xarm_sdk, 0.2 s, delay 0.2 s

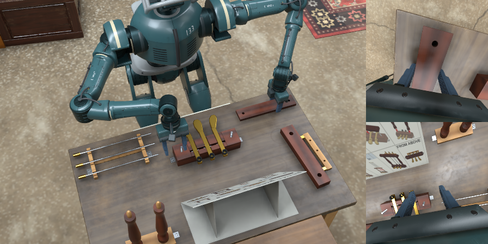R 473 -116 223, 26 1 -97, -1 -100 -1, 60. L 267 412 16, 0 0 -100, 100 0 0, 55. Base. Camera 1405 -355 1750, -56 16 -82, 31 95 -2
right.set_servo_cartesian([473.3, -115.7, 222.8, -179.4, -15.0, -0.6])
right.set_gripper_position(463)
left.set_servo_cartesian([266.6, 412.4, 16.4, 179.7, -0.1, 90.2])
left.set_gripper_position(427)
base.move(0.0, 0.0, 0.0)

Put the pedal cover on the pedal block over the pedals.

right.set_servo_cartesian([563.7, -176.9, 268.0, -179.2, -21.7, -1.5])
left.set_servo_cartesian([266.2, 412.0, 50.9, 179.8, 0.0, 90.1])
left.set_gripper_position(354)
